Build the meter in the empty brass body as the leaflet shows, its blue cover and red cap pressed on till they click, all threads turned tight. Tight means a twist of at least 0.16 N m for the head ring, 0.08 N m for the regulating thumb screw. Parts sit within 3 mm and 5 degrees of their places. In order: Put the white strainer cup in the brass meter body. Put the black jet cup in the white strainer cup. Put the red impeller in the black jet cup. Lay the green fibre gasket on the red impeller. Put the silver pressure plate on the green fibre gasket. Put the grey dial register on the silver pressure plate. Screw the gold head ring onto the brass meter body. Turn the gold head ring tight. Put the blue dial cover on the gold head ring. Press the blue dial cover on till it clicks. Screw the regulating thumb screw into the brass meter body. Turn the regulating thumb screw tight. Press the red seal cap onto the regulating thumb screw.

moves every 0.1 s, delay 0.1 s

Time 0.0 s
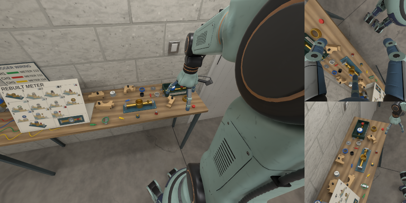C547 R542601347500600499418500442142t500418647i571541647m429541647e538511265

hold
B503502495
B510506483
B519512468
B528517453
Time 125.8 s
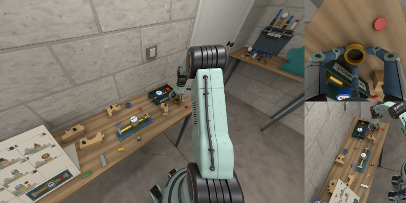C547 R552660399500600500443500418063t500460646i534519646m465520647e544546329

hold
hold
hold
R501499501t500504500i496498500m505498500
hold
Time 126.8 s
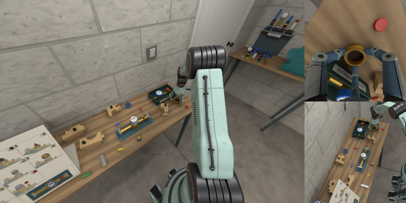C547 R553660399500600500443500418054t500466647i531518646m470517647e545546329

R500497500t500517494i477487491m522487490
R499486499t500524491i470483486m530482485
R495473497
R485461489500497500500t500523491
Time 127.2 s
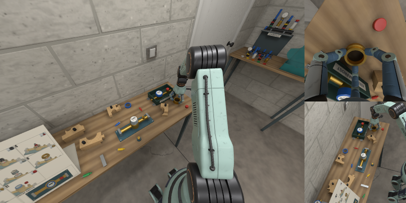C547 R552656399500600500443500418049t500468646i529517646m472516646e544543326

R472457480500494500500
R460468471500489500500
R453482465499484499500
R449490463499481499500
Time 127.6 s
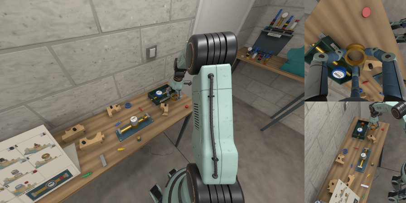C547 R539641389500600501454501411049t500468646i529517646m472516646e537531314

R448493463499480500500
R448494462499479501500
R448494461499478501500
R448494462500479501500
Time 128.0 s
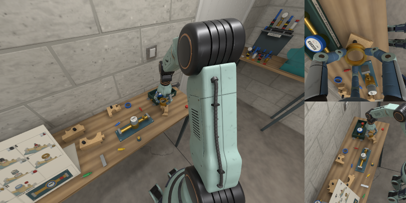C547 R516638372501600500483500402049t500468646i529517646m472516646e529524302

R447494462499479500500
R448494462499479500500
R448494462499479501500
R449494463499480501500
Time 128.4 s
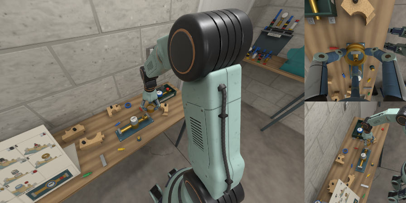C547 R497636358501600501510500401049t500468646i529517646m472516646e525521294

R453496466499482500500
R463498473499487501500
R476500483500492501500
R488503492500496501500
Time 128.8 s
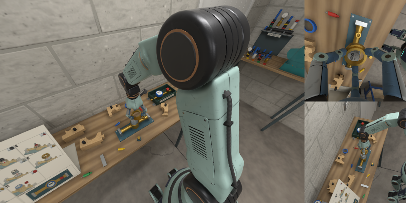C547 R477634344501600500535500406049t500468646i529517646m472516646e521520289

R496506497
hold
R500501501
hold
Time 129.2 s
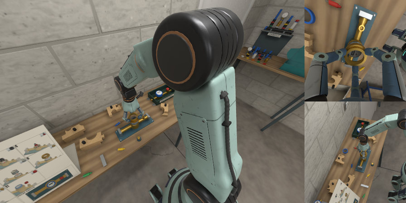C547 R474636341500600500539500408049t500468646i529517646m472516646e519520289

Rm528483486
R500501500
R499505500
R499511500
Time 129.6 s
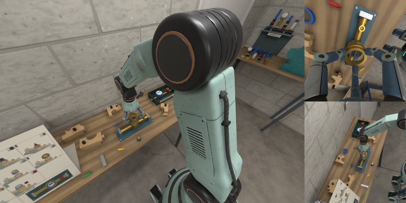C547 R474637341500600500539500408049t500468646i529517646m472516646e519520289

R500517500
R500520500
R500516500
R500510500
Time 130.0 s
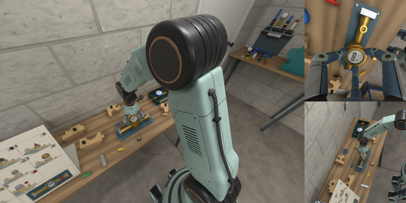C547 R474644341500600500539500408049t500468646i529517646m472516646e516523292

R500505499
hold
hold
R501501500500511500500
R501501500500525500500
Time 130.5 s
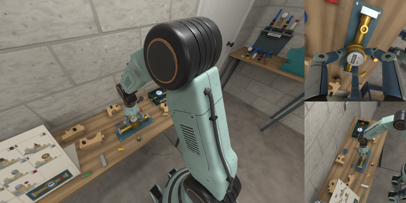C547 R474646341500600500539500408049t500468646i529517646m472516646e515524293

R501501500500539500500
R501501500500549500500
R501501500500554500500
R501501500500555500500
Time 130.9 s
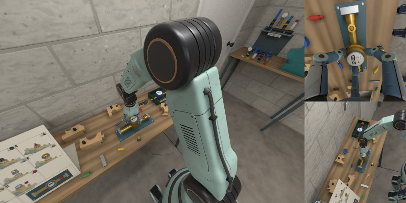C547 R474646341500600500487500401049t500468646i529517646m472516646e515524294

R501501500501556500500i472483486m527482487
R501501500501555500500
R501501500500555500500
R501501500500554500500
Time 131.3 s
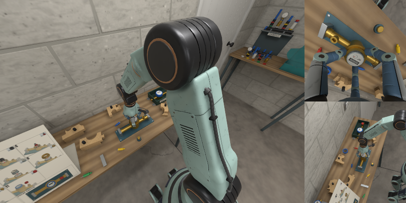C547 R474646342500600500412500452049t500468646i529517646m472516646e515524294

R501501500500554500500
R501501500500555500500
R501501499500555500500
R501501499500555500500
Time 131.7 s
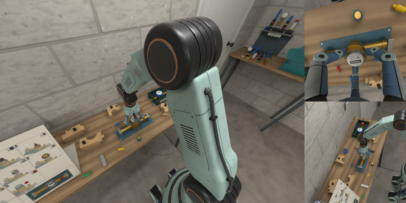C547 R474646342500600500405500531049t500468646i529517646m472516646e515523293

R501501499500554500500
R501501499500555500500
R501501499499555500500
R500501499499554500500
